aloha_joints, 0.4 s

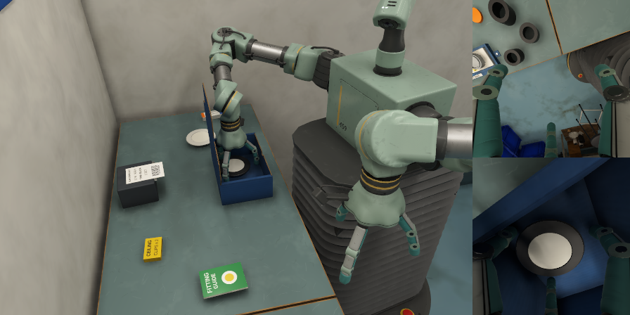R joints 103 53 -114 131 -119 89 121, 373 -236 21, 0 0 -100, -34 94 0, 126, tips 0 -68 147, 63 36 146, -63 36 146. L joints -7 122 23 125 -87 100 -80, 320 356 236, 0 0 -100, 0 -100 0, 142, tips 0 82 147, 71 -41 147, -71 -41 147. Torso joints 215. Base. Camera 669 717 796, -24 -76 -60, -93 35 -7
[-0.118, 2.127, 0.406, 2.177, -1.513, 1.751, -1.390, 1.00, 0.000, 0.082, 0.147, 0.071, -0.041, 0.147, -0.071, -0.041, 0.147, 1.799, 0.917, -1.989, 2.280, -2.073, 1.549, 2.108, 0.89, 0.000, -0.068, 0.147, 0.063, 0.036, 0.146, -0.063, 0.036, 0.146, 0.215, 0.000, 0.000, 0.000]

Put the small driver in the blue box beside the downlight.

[-0.117, 2.127, 0.406, 2.177, -1.513, 1.751, -1.390, 1.00, 0.000, 0.082, 0.147, 0.071, -0.041, 0.147, -0.071, -0.041, 0.147, 1.846, 0.924, -1.969, 2.287, -2.029, 1.585, 2.083, 0.85, 0.000, -0.068, 0.147, 0.058, 0.034, 0.146, -0.060, 0.035, 0.147, 0.215, 0.000, 0.000, 0.000]
